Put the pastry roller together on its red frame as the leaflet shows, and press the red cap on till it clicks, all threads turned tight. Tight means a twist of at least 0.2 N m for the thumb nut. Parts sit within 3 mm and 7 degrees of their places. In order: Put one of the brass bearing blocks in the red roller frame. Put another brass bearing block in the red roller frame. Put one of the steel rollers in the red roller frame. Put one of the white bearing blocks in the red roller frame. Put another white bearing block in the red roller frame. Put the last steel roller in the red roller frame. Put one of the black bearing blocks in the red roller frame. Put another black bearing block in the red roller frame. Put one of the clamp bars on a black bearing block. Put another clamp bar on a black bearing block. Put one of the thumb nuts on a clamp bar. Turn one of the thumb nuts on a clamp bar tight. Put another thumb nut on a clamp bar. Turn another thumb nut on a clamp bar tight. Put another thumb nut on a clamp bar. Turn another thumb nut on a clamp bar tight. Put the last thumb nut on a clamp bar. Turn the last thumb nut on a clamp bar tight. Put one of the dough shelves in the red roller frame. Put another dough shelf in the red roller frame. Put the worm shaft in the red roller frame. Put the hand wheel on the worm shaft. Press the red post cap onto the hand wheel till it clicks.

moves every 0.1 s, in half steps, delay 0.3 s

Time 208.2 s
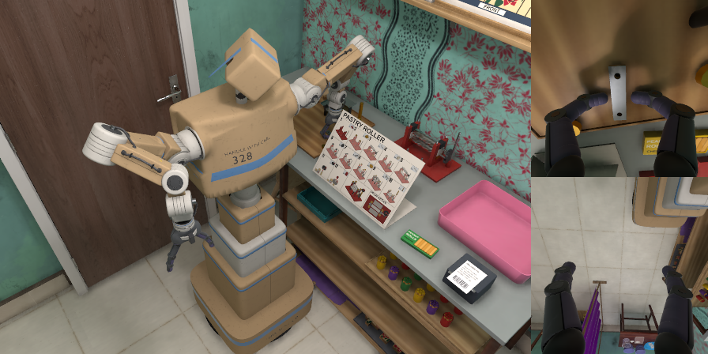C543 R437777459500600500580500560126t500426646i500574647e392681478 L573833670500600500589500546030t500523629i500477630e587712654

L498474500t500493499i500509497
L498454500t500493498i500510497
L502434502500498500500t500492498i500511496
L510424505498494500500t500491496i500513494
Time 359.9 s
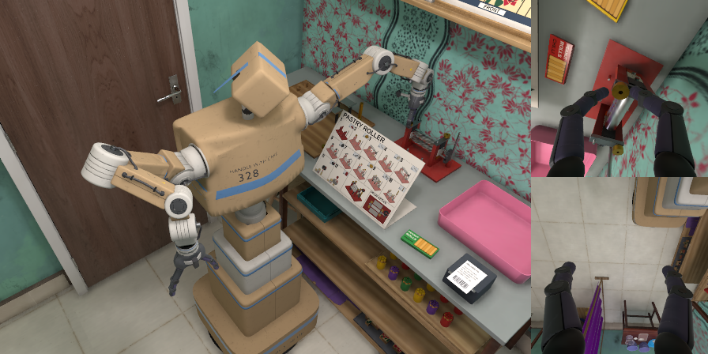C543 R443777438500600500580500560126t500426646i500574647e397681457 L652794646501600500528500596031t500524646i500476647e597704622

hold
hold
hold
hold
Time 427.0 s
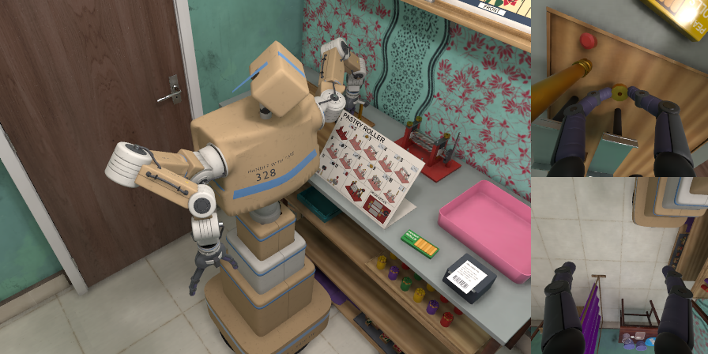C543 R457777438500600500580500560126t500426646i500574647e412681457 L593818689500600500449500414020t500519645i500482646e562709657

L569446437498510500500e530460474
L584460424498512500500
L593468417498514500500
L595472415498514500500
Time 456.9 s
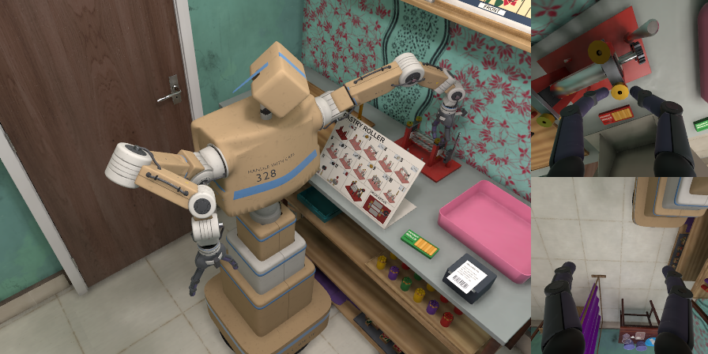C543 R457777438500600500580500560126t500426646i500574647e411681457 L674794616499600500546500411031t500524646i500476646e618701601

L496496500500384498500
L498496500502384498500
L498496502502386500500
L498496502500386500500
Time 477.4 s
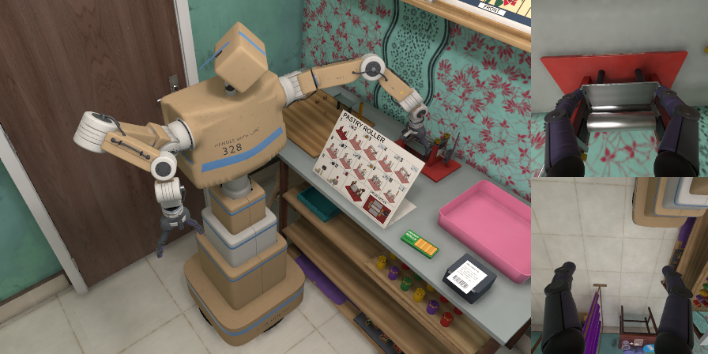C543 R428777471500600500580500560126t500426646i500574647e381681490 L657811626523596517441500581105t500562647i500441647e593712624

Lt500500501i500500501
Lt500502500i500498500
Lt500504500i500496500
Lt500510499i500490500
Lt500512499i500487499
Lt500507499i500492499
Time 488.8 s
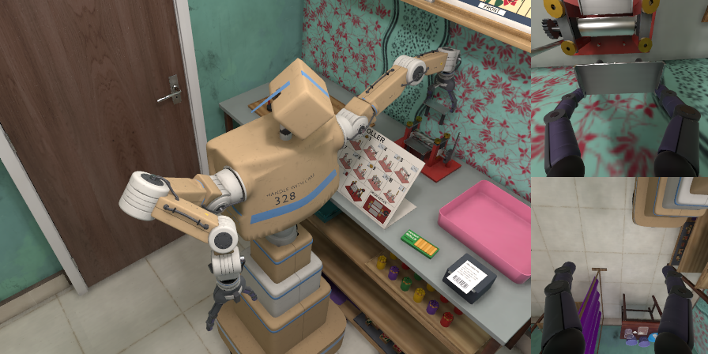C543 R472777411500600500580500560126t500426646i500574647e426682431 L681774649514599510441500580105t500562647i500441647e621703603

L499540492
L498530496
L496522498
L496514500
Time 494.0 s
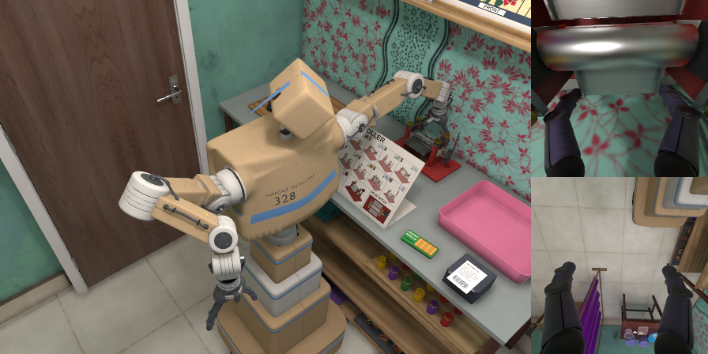C543 R472777411500600500580500560126t500426646i500574647e426682431 L682811645515598512441500580118t500568646i500434647e624720606

L504462504
L504446504
L500436504
L498444502
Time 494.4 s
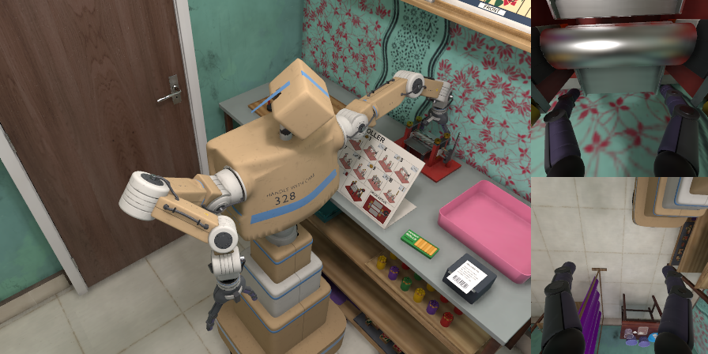C543 R472777411500600500580500560126t500426646i500574647e426682431 L683808645516598512441500580121t500569646i500431647e624718606

L498460500
L498478502
hold
hold
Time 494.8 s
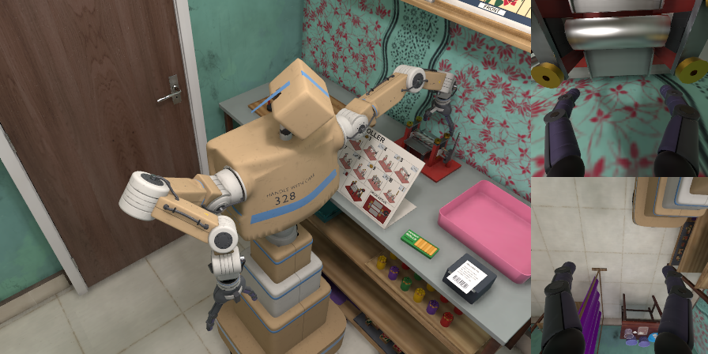C543 R472777411500600500580500560126t500426646i500574647e426682431 L683797646516598512441500580121t500569646i500431647e623712605

hold
L496496500
L492486501t500487500i500511500
L483470507500496500500
L469462516502488500500t500489500i500510500
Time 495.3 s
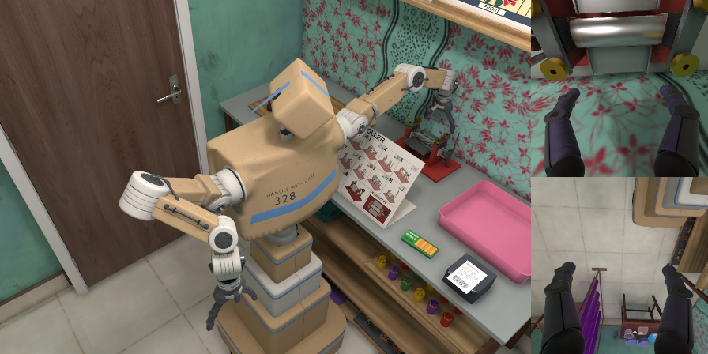C543 R472777411500600500580500560126t500426646i500574647e426682431 L683796646515598512441500580121t500569646i500431647e623712605

L448462528504480500500t500495500i500510500
L425468540506472500500t500496500i500510500e461448513
L404476553510464501500t500496500i500510500
L391482560512458501500t500494500i500510500
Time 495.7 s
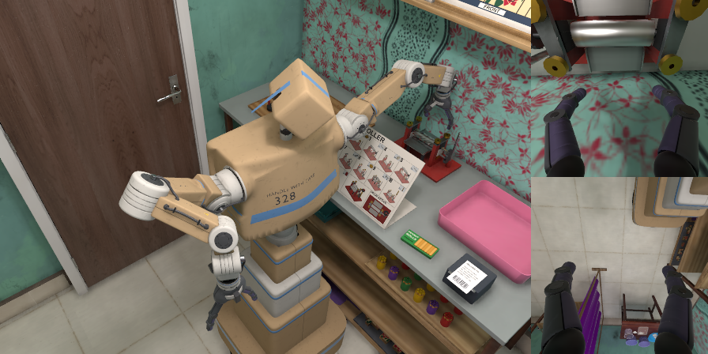C543 R472777411500600500580500560126t500426646i500574647e426682431 L680791648515598513437499578098t500557646i500442647e621707606

L385486562512456499500t500493500i500511500
L385490562514456497500t500492500i500511500
L385496564514456497500t500492500i500512500
L385502564514456497500t500493500i500512500
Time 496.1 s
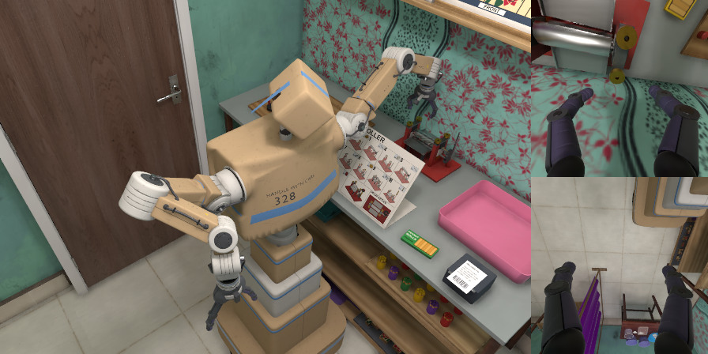C543 R472777411500600500580500560126t500426646i500574647e426682431 L662786659511597523420495560081t500551646i500454647e610696610

L389506562514458495500t500492500i500511500
L387506562517460493500t500489500i500506500
L395506556517462491500t500488500i500504500e452498518
L406506549515466491500t500497499i500507498e461500515
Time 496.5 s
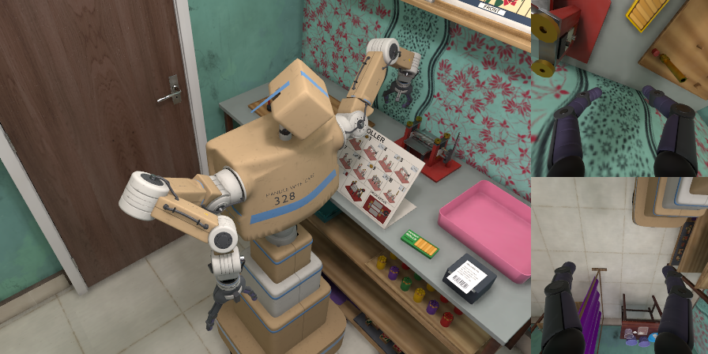C543 R472777411500600500580500560126t500426646i500574647e426682431 L637786673504594535405493530057t500541646i500467647e597692615

L429508537513476493500t500487496i500523492e471506514
L452512526508484497500t500495499i500507498e481512513
L473518514504490498500t500485497i500515495
L488520505t500503502i500487504
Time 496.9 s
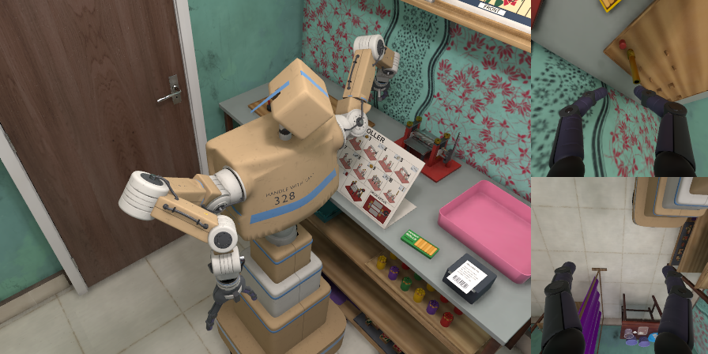C543 R472777412500600500580500560126t500426646i500574647e426681431 L615788685499589546400498502038t500529646i500475647e586691620

L496516502502498500500
L498512500t500507502
L500508500
hold
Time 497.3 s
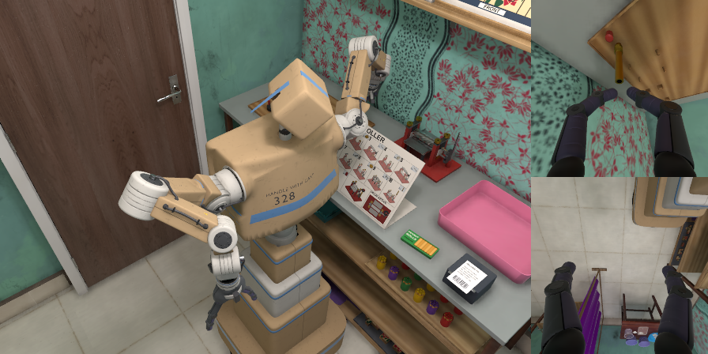C543 R472777412500600500580500560126t500426646i500574647e426682431 L608793690497587549400500493020t500521645i500485644e584695623

L498500500
hold
L498498498
hold
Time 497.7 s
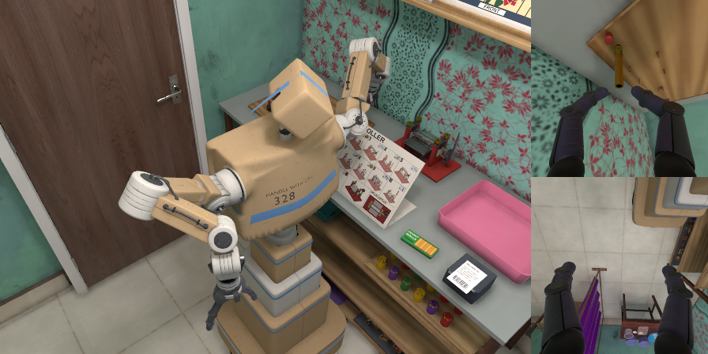C543 R472777412500600500580500560126t500426646i500574647e426681431 L608795690496587550400500493034t500526646i500475647e584696623

L498504502
L499516508
L499526514
L499528516
L497522514
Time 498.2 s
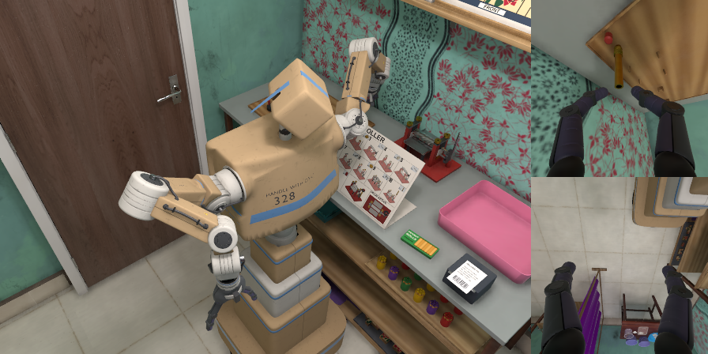C543 R472777411500600500580500560126t500426646i500574647e426681431 L608795690496587550400500493034t500526646i500475647e584696623

L497516510
L498510506
L498506504
L498502502
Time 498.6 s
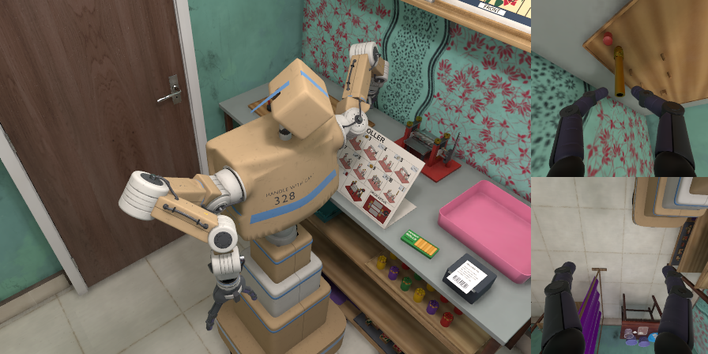C543 R472777412500600500580500560126t500426646i500574647e426682431 L608801693496587549400500493034t500526646i500475647e585702626

hold
hold
hold
hold
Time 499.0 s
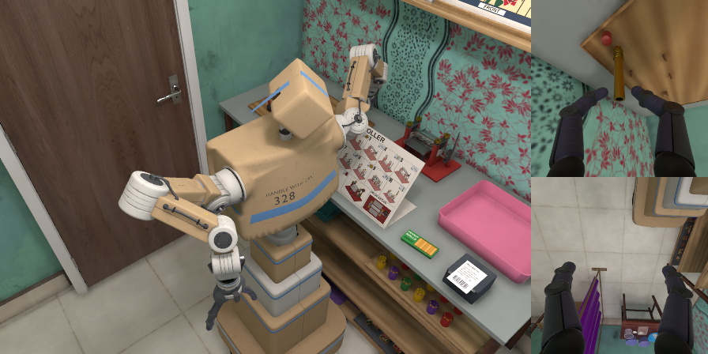C543 R472777412500600500580500560126t500426646i500574647e426682431 L608803694496587550400500493034t500526646i500475647e586704627

L500498500
L500498498
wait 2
Lt500495500i500505500
hold
L498498502t500495500i500505500
Lt500495500i500505500
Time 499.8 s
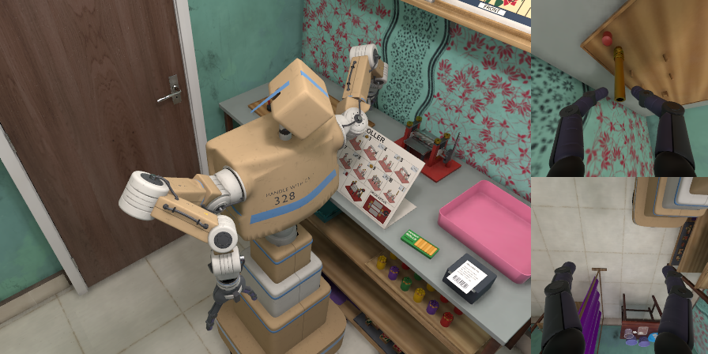C543 R472777412500600500580500560126t500426646i500574647e426681431 L608804694496587550400500493034t500525646i500475647e586704627

Lt500495500i500505500
Lt500495500i500505500
Lt500495500i500505500
Lt500495500i500505500
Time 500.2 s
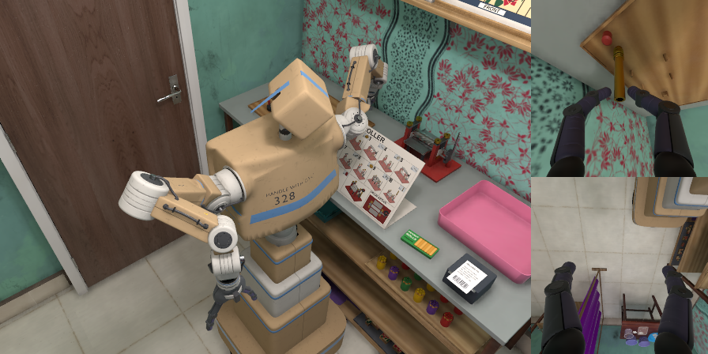C543 R472777412500600500580500560126t500426646i500574647e426681431 L608804694496587550400500493022t500519646i500481647e586704627

Lt500494498i500509497
Lt500482491i500528485
Lt500471482i500543470
Lt500468479i500546465
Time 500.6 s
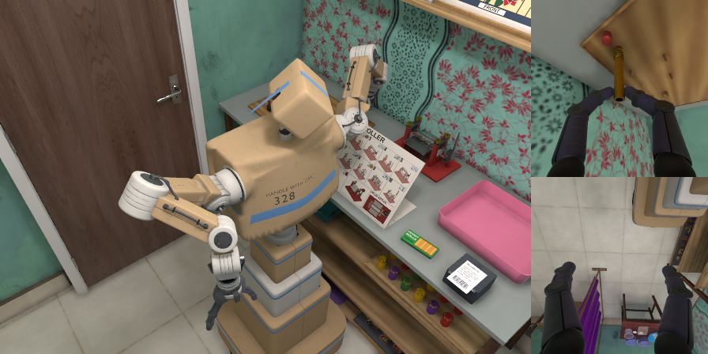C543 R472777412500600500580500560126t500426646i500574647e426681431 L608804694496587550400500493013t500514646i500485647e586704627

Lt500468479
Lt500469480i500546466
L498492498
L498472498
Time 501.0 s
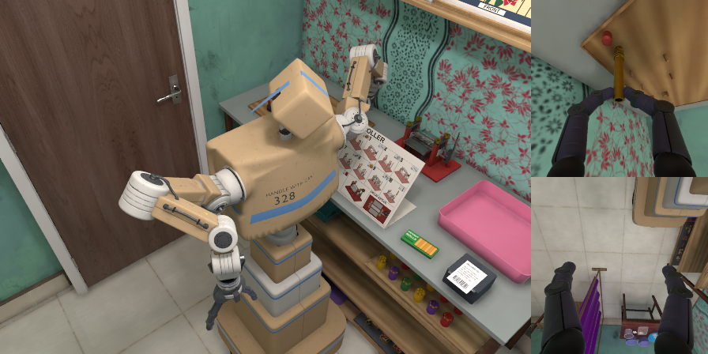C543 R472777412500600500580500560126t500426646i500574647e426681431 L608804694496587550400500493009t500512645i500487646e586704627

L498448500
L498418498
L500394496
L513398485
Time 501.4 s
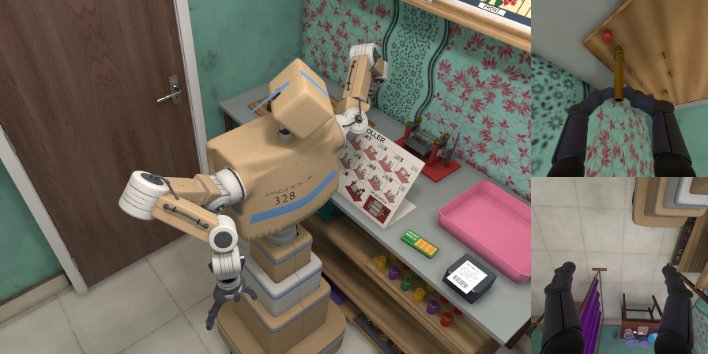C543 R472777412500600500580500560126t500426646i500574647e426681431 L608799694496587550400500493009t500512645i500486646e585701625

L530416472498502500500
L552440452498504500500
L571456431500506500500
L584462420500506500500
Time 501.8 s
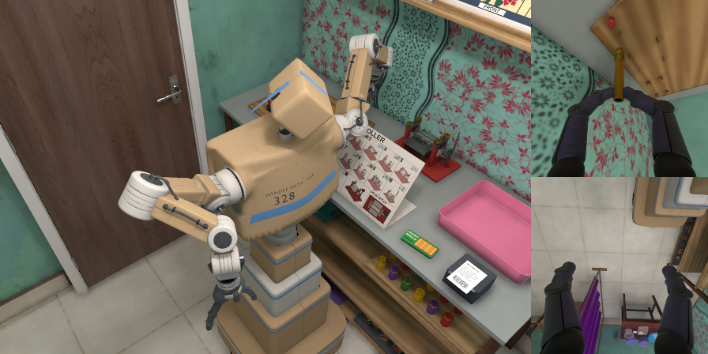C543 R472777412500600500580500560126t500426646i500574647e426681431 L611779691497587550400500493009t500512645i500486646e584688618

L588462416500506500500e546472453
L589464416498508500500e548476451
L589464416498508500500
L589464416500506500500
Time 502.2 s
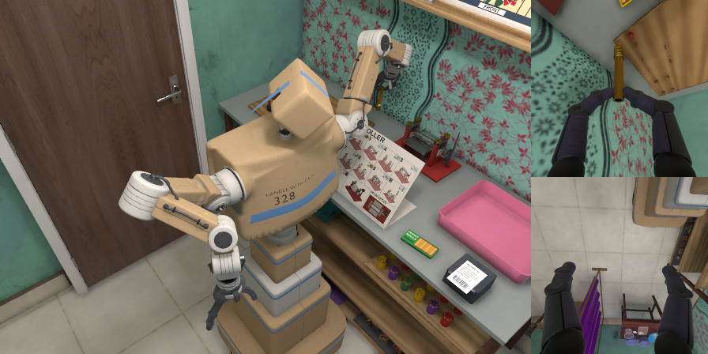C543 R472777412500600500580500560126t500426646i500574647e426681431 L629770675499587550400500498009t500511645i500486646e592681609

L589462416500506498500
L589464416498508498500
L589464416498508500500
L589464416498508500500
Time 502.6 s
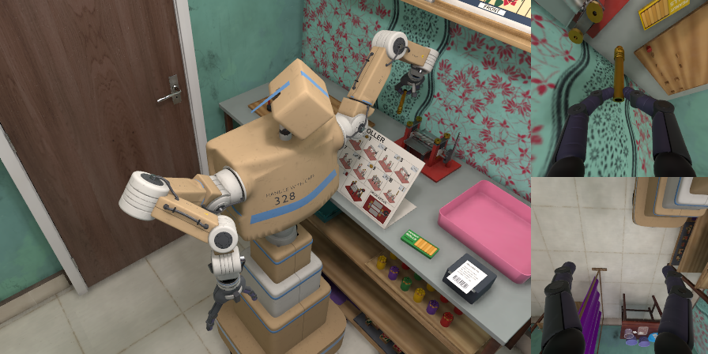C543 R472777411500600500580500560126t500426646i500574647e426681431 L646764659501586550400499502009t500511645i500486646e599678601

L586464418500506500500
L587464416500506498500e556514426
L584464418500508498500e554520424
L582464420498508498500e554530426
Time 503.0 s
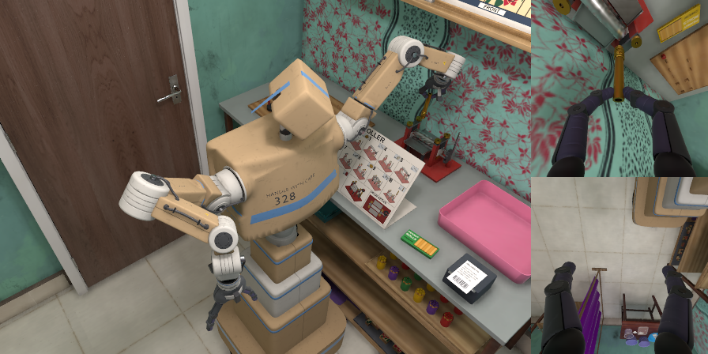C543 R472777411500600500580500560126t500426646i500574647e426682431 L668756638503587550400499508009t500511645i500486646e613679586

L578468428498508500500e551540430
L562478443e540542443
L543488457500504498500e529536462
L526500474
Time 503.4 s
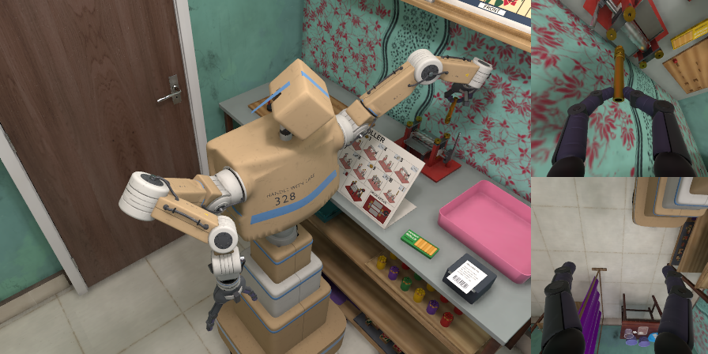C543 R472777411500600500580500560126t500426646i500574647e426681431 L686749621506587549401499513009t500511645i500486646e625686570

L511510489
L502514496
L500510498
L498508500
